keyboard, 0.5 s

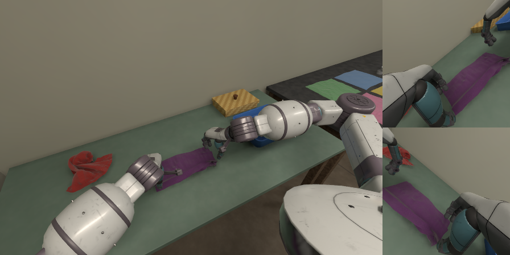R 69 649 587, -4 100 8, -60 -8 80, 61, tips 21 18 153, 30 99 155, 6 99 155. L -174 650 451, -4 100 7, 24 8 -97, 62, tips 21 -17 153, 30 -100 154, 6 -100 155. Base. Camera 773, -4 65 76, 100 5 0

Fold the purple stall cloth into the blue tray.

R> a16 f1 w35 k1 q18 l2 z41 thumb 0 -18 0 index 0 16 0 middle 0 17 0 L> d7 f2 w8 k2 e18 z40 thumb 0 16 0 index 0 -16 0 middle 0 -17 0
